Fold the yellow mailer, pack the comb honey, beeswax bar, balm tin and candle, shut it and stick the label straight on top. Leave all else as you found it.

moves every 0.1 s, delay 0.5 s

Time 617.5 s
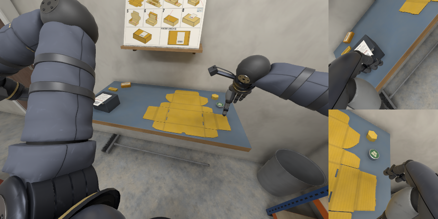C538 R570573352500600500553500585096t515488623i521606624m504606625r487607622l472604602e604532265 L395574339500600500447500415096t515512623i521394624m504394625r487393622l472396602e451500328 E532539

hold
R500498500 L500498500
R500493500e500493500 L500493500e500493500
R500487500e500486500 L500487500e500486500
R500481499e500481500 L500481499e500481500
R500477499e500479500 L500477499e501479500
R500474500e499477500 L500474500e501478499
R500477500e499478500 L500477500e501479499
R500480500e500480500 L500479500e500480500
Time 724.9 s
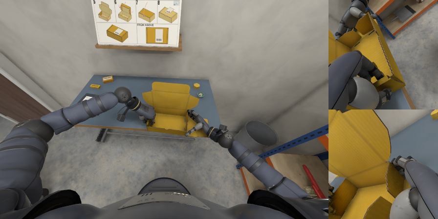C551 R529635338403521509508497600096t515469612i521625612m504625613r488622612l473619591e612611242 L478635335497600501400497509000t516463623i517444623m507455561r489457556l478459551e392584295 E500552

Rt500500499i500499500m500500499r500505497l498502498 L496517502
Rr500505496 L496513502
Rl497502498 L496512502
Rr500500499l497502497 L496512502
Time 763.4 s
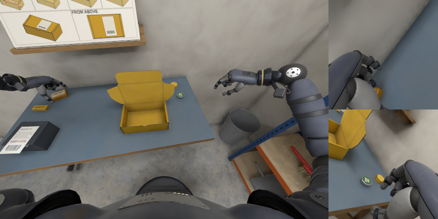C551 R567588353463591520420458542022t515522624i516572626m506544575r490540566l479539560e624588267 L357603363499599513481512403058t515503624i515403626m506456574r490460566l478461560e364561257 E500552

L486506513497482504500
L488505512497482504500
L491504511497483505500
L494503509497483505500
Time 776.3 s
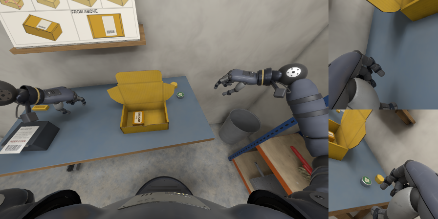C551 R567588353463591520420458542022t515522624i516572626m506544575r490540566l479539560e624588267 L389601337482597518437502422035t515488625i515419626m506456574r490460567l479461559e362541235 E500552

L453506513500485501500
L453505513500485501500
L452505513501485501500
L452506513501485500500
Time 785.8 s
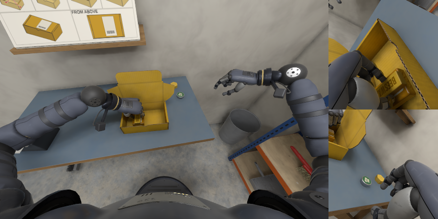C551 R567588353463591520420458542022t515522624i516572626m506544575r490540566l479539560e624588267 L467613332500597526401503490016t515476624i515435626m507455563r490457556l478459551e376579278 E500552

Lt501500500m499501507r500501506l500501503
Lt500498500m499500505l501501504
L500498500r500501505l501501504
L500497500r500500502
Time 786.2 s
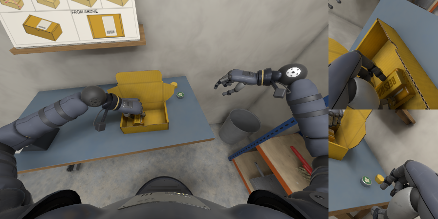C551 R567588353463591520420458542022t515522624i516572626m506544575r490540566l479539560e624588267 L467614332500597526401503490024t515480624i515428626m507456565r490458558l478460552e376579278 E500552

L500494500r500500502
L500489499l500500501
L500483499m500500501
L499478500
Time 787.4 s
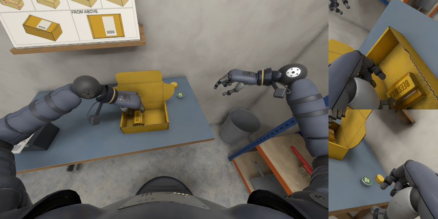C551 R567588353463591520420458542022t515522624i516572626m506544575r490540566l479539560e624588267 L467603332500597526401503490023t515480624i515426626m506457574r490460566l478461560e376575280 E500552

R458517522501495488500 L453487491496493488500
R461518522502495488500 L452488490496493487500
R462519522502495488500 L452488489496492487500
R462519522502495488500 L452489489496492487500
R461519522502495488500 L451490490495492487500
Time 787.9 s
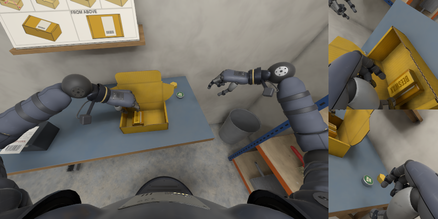C551 R555594359473594519413467537044t515507625i515587626m506544575r490540566l479539560e617590278 L456598329508597524402512484023t515480624i515426626m506457574r490460566l478461560e368569267 E500552

R460519522502495488500 L451490491495492487500e503463466
R463517520501496489500 L455490492497492487500e504478472
R478510512501498494500 L473494494499495492500
L492498497
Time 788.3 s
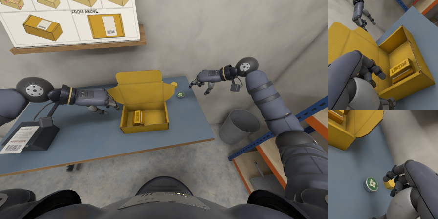C551 R541602368487597519407481531051t515502624i515592626m506544575r490540566l479539560e604590293 L437593325522595520408527473023t515480624i515426626m506457574r490460566l478461560e361548243 E500552

R501501500501500500500
R502500500
hold
hold
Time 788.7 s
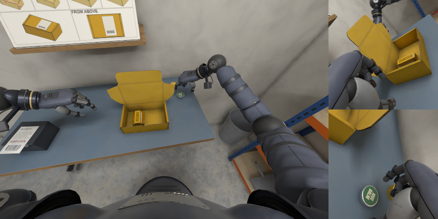C551 R525610377502598520403497524051t515502624i515592626m506544575r490540566l479539560e591588304 L418589322537591519418542460023t515480624i515426626m506457574r490460566l478461560e363537230 E500552

L499501499
hold
hold
L500500500
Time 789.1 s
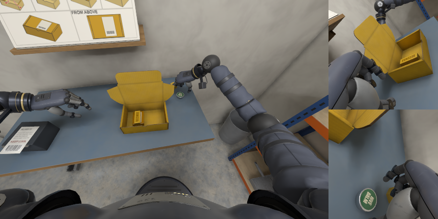C551 R525610377503598521403498524051t515502624i515592626m506544575r490540566l479539560e590588304 L417589321537591519419542460023t515480624i515426626m506457574r490460566l478461560e362537231 E500552

hold
hold
R500511500
R500521500
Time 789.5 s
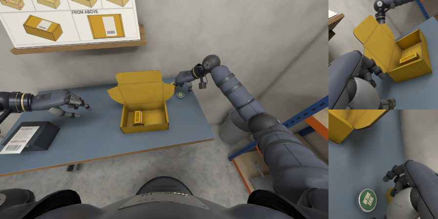C551 R525610377503598521403497524051t515502624i515592626m506544575r490540566l479539560e591588304 L417589321537591519419542460023t515480624i515426626m506457574r490460566l478461560e362537231 E500552

R500522500
R500516500
R500511500 L500500500
R500506500
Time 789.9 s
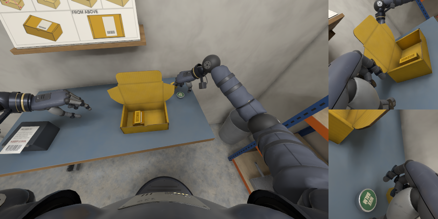C551 R525612377503598521403498524051t515502624i515592626m506544575r490540566l479539560e591589303 L417589321537591519419542460023t515480624i515426626m506457574r490460566l478461560e363537231 E500552

R500503500
hold
hold
hold
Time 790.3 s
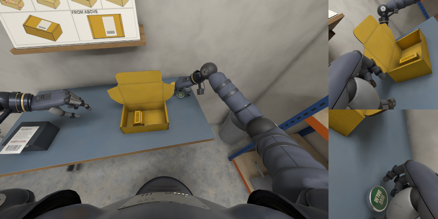C551 R525619377503598521403497524051t515502624i515592626m506544575r490540566l479539560e590592301 L417589321537591519419542460023t515480624i515426626m506457574r490460566l478461560e362537231 E500552

Rt500509500i500493500
Rt500513500i500490500
Rt500512500i500490500
Rt500511500i500490500
Rt500509500i500489500
Rt500502500i500497500m500500499l500500499
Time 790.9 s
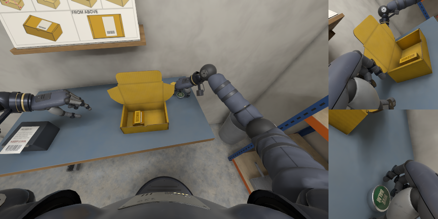C551 R525620377503598521403498524049t515504624i516590626m506544575r490540566l479539560e590592301 L417589321537591519419542460023t515480624i515426626m506457574r490460566l478461560e362537231 E500552

Rt500506499i500494499m500500497r500500498l501501498
Rt501510498i501490498r500500497l501500497
Rm500500497r500500497l501501497
Rt501512498i501488498m500500497r500500497
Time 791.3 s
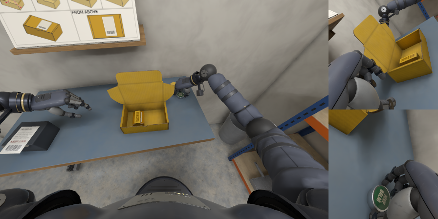C551 R525620377503598521403497524029t515517624i516578626m506544575r490540566l479539560e590592301 L417589321537591519419542460023t515480624i515426626m506457574r490460566l478461560e362537231 E500552

Rm500500497r500500497l500500498
Rt500512498m500500497r500500497l500500498
Rm500500497r500500497l500500498
R500495500
R500486500m500500497r500501497l500501498
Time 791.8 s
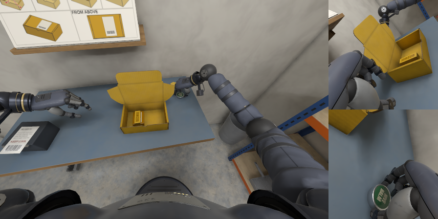C551 R525620377503598521403498524027t515518624i515576625m506544570r490540562l479540556e590592301 L417589321537591519419542460023t515480624i515426626m506457574r490460566l478461560e362537231 E500552

R503479493500499500500
R508478482500498500500m500500497l500501498
R513480470499496500500m500501498r499501499
R514481460499495501500
R510481454500494501500
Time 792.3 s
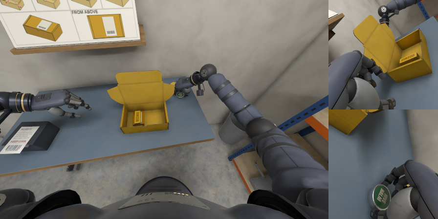C551 R525619377503598521403497524027t515518624i515576625m506544566r490540559l479540554e590591302 L417589321537591519419542460023t515480624i515426626m506457574r490460566l478461560e362537231 E500552

R504483451500493500500i501488498r500501499l500501499
R493485453499492500500
R481487456499492500500
R470490462499492500500
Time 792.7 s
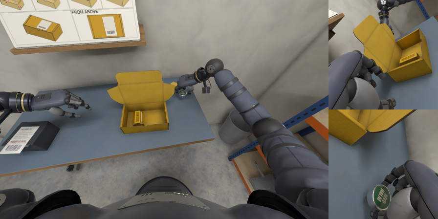C551 R529609368502598521402497520027t515518624i515576625m506545563r490541557l478541552e599590297 L417589321538591519419542460023t515480624i515426626m506457574r490460566l478461560e362537231 E500552

R461492468499492500500
R456494474499493500500
R453496480500494500500
R451498484500494500500
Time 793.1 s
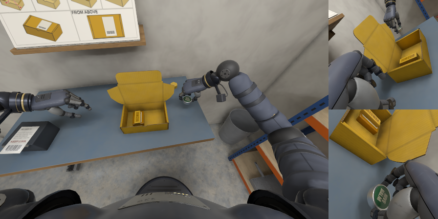C551 R528602347499598521400497509027t515518624i515576625m506545563r490542556l478542551e605590292 L417589321538591519419542460023t515480624i515426626m506457574r490460566l478461560e362537231 E500552

R451500487500494500500
R456505490500495500500
R466511493500497500500
R479518496500498501500
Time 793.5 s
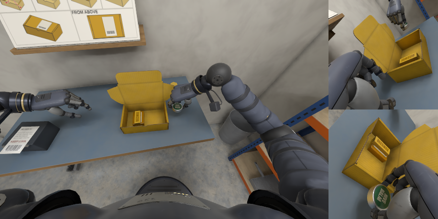C551 R510599334497598521400497498027t515518624i515576625m506545563r490542556l478542551e595592299 L417589321537591519419542460023t515480624i515426626m506457574r490460566l478461560e362537231 E500552

R492523498
R500527500
R501528500
R500524500
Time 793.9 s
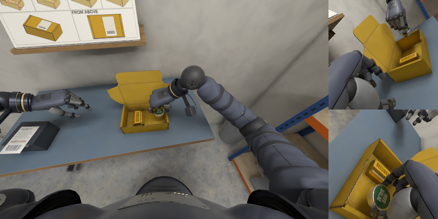C551 R489601328496598520401498490027t515518624i515576625m506545563r490542556l478542551e580593305 L417589321537591519419542460023t515480624i515426626m506457574r490460566l478461560e363537231 E500552

R500519500
R500514500
R501509500
R501505500
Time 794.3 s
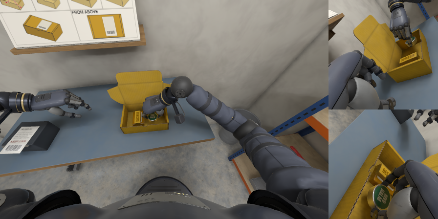C551 R486611328495598520401497489027t515518624i515576625m506545563r490542556l478542551e580599301 L417589321537591519419542460023t515480624i515426626m506457574r490460566l478461560e362537231 E500552

hold
hold
Rt500509499i501491499r500501500
Rt500503500i500497500
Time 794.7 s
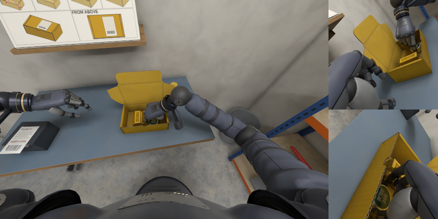C551 R486619328495598520401497489027t515518624i515576625m506545563r490542556l478542551e581602298 L417589321537591519419542460023t515480624i515426626m506457574r490460566l478461560e362537231 E500552

Rt500499500i500501500r500499500
Rt500498500i500502500r500499500
Rt500497500i500503500
Rt500496500i500504500
Rt500495500i500504500m500499505r500500503l500498504
Rm500500506r500499503l500499503
Rm500500506r500499507l501498506
Rm500500506l501500503
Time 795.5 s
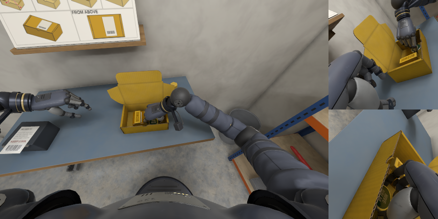C551 R486620328495598520401497489032t515516624i515579626m506545563r490542556l478542551e581602298 L417589321537591519419542460023t515480624i515426626m506457574r490460566l478461560e362537231 E500552

Rm500499505l500500503
R500499500r500500502l500500502
R500496500i500501500r500500502
R500491500m500500501r500500502
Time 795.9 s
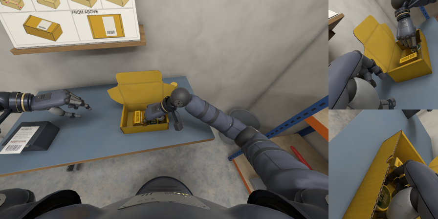C551 R486620328495598520401497489037t514511624i515582626m506545569r490541561l478540556e581602298 L417589321537591519419542460023t515480624i515426626m506457574r490460566l478461560e362537231 E500552

R500486500l500500501
R500480500
R500477500
R500485499l501499501
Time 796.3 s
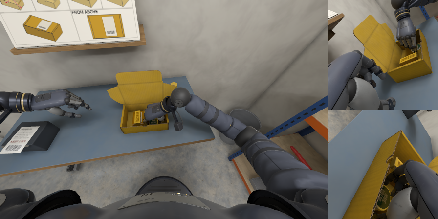C551 R486619328495598520401497489037t515511624i515583626m506544574r490541565l478540558e581601299 L417589321537591519419542460023t515480624i515426626m506457574r490460566l478461560e362537231 E500552

hold
hold
R500500500
hold
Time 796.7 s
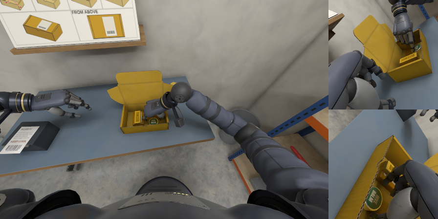C551 R487611328495598520401497489037t515511624i515583626m506544574r490541566l478540559e580598302 L417589321537591519419542460023t515480624i515426626m506457574r490460566l478461560e362537231 E500552

hold
hold
R500500501
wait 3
R501486500t500494500i500506500
R505472501500501499500
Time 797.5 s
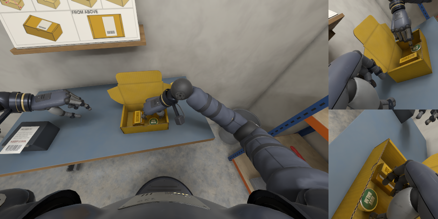C551 R486610328495598520401497489037t515511624i515583626m506544574r490541566l479539560e580597302 L417589321537591519419542460023t515480624i515426626m506457574r490460566l478461560e362537231 E500552

R519471505502502499500
R534477510505503500500
R545483514506504500500
R549487516506504500500
R549493518506504500500
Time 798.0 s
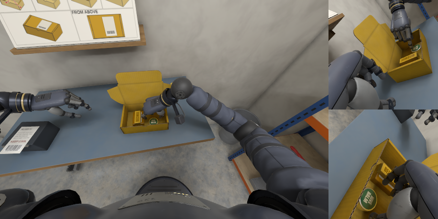C551 R487606328495598520401497489042t515508624i515586626m506544574r490541566l479539560e580594305 L417589321537591519419542460023t515480624i515426626m506457574r490460566l478461560e362537231 E500552

R547497520506504500500
R544501525507504500500
R541505531507504499500
R533508538507504499500
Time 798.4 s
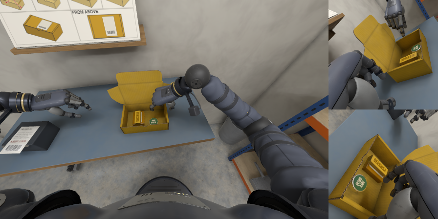C551 R503596333497596528400498494046t515505624i515589626m506544574r490541566l479539560e594590301 L417589321538591519419542460023t515480624i515426626m506457574r490460566l478461560e362537231 E500552

R522510544507504500500
R509512548506504500500
R499512550505504500500
R491512549505503500500
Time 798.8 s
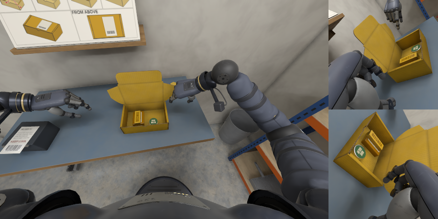C551 R523595344498593538400498500046t515505624i515589626m506544574r490541566l479539560e607588292 L417589321538591519419542460023t515480624i515426626m506457574r490460566l478461560e362537231 E500552

R485512548504502499500
R480512547504502499500
R476513546504502500500
R474515544503501500500
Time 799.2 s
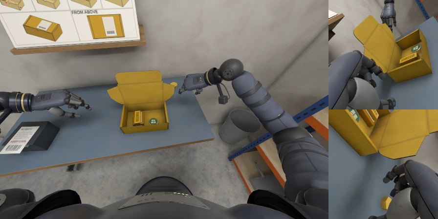C551 R531600367501589546400498506046t515505624i515589626m506544574r490541566l479539560e604589294 L417589321537591519419542460023t515480624i515426626m506457574r490460566l478461560e362537231 E500552

R475514540503501500500
R483509524
R493502508
R499499500
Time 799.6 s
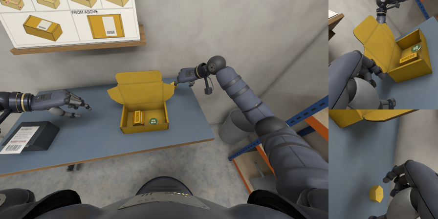C551 R523606388503586551400498509046t515505624i515589626m506544574r490541566l479539560e590588304 L417589321537591519419542460023t515480624i515426626m506457574r490460566l478461560e362537231 E500552

hold
R500501500500499500500
R499505501500495500500
R499509501500490500500
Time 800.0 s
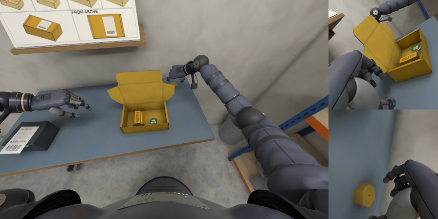C551 R517610399504585553401498510046t515505624i515589626m506544574r490541566l479539560e580586309 L417590321537591519419542460023t515480624i515426626m506457574r490460566l478461560e363537230 E500552

R500512500500488500500
R501512500500489501500
R500513500500493501500
R500513500
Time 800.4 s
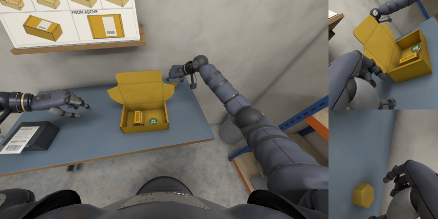C551 R517610400503585553400498508046t515505624i515589626m506544574r490541566l479539560e579587310 L417589321537591519419542460023t515480624i515426626m506457574r490460566l478461560e362537231 E500552

R500510500
R500507500
hold
hold
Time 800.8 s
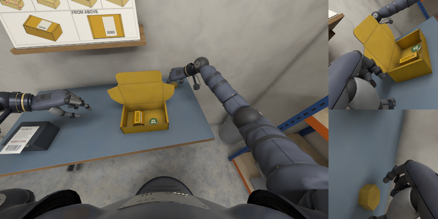C551 R516616400494585553400497492046t515505624i515589626m506544574r490541566l479539560e577587310 L417589321537591519419542460023t515480624i515426626m506457574r490460566l478461560e362537231 E500552

hold
Rt500509500i500493500
Rt500513500i500489500
Rt500512500i500489500
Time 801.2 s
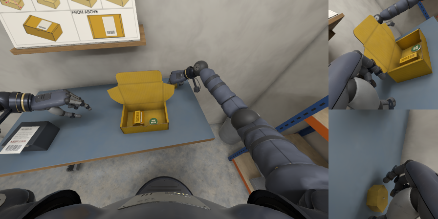C551 R516620400493585553400497491046t515505624i515589626m506544574r490541566l479539560e576588309 L417589321537591519419542460023t515480624i515426626m506457574r490460566l478461560e362537231 E500552

Rt500510500i500489500
Rt500508500i500494500
Rt500503500i500494500
Rt501500499i501495499
Rt501504499i501490498m500500497r500500498l500500498
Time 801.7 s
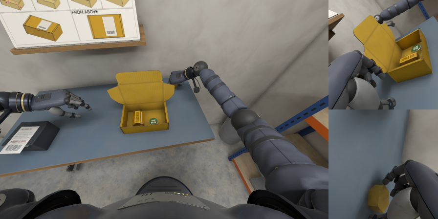C551 R516620400493585553400497491032t514515624i515580626m506544574r490541566l479539560e576588309 L417589321537591519419542460023t515480624i515426626m506457574r490460566l478461560e362537231 E500552

Rt501510498i501488497r500500497
Ri501491498m500500497l501500497
Rt501513498i501490498m500500497r500500497l501501497
Rm500500497r500500497
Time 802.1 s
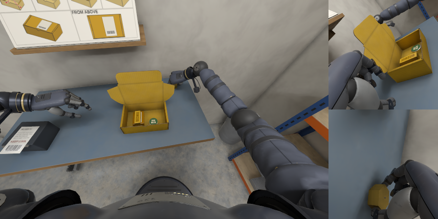C551 R516620400493585553400497491025t514520625i515575626m506544574r490541566l479539560e577588309 L417589321537591519419542460023t515480624i515426626m506457574r490460566l478461560e362537231 E500552

Rm500500497r500500497l500500498
Rm500500497r500500497l500500498
hold
R500495500m500500497r500501497l500501498
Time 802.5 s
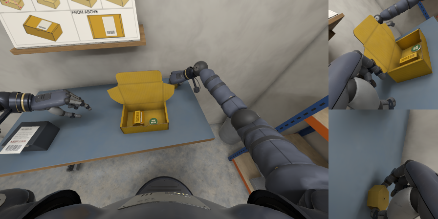C551 R516620400493585553400497491024t515519624i515572625m506544570r490541563l479539556e576588309 L417589321537591519419542460023t515480624i515426626m506457574r490460566l478461560e362537231 E500552

R500486500
R504480494m500500497l500501498
R509480482m500501498r499501499
R514482470
R518483462500499500500
